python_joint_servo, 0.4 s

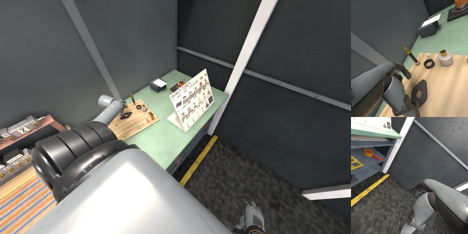R joints -47 17 -28 123 -22 -39 30, 293 -197 834, 1 1 -100, 100 0 1, 96, tips 17 -13 122, 29 106 123, 6 107 125, -18 107 121. L joints -25 42 23 82 33 -44 27, 306 727 877, 0 0 -100, -65 -76 0, 38, tips 17 -9 115, 27 -83 116, 6 -44 75, -13 -41 66. Torso joints 795. Base. Head 40 52. Camera 108 49 1544, 48 40 -78, 64 -77 0
right.servo_j([-0.817, 0.289, -0.482, 2.141, -0.382, -0.686, 0.518])
right.gripper.move(0.096)
right.move_thumb(0.017, -0.013, 0.122)
right.move_index(0.029, 0.106, 0.123)
right.move_middle(0.006, 0.107, 0.125)
right.move_ring(-0.018, 0.107, 0.121)
left.servo_j([-0.429, 0.728, 0.409, 1.435, 0.574, -0.766, 0.470])
left.gripper.move(0.038)
left.move_thumb(0.017, -0.009, 0.115)
left.move_index(0.027, -0.083, 0.116)
left.move_middle(0.006, -0.044, 0.075)
left.move_ring(-0.013, -0.041, 0.066)
torso.move(0.795)
base.move(0.000, 0.000, 0.000)
head.move(0.698, 0.900)

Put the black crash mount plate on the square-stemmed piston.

right.servo_j([-0.818, 0.289, -0.482, 2.142, -0.381, -0.685, 0.518])
right.move_index(0.029, 0.106, 0.124)
left.servo_j([-0.340, 0.655, 0.409, 1.353, 0.364, -0.798, 0.657])
left.gripper.move(0.039)
left.move_middle(0.006, -0.043, 0.075)
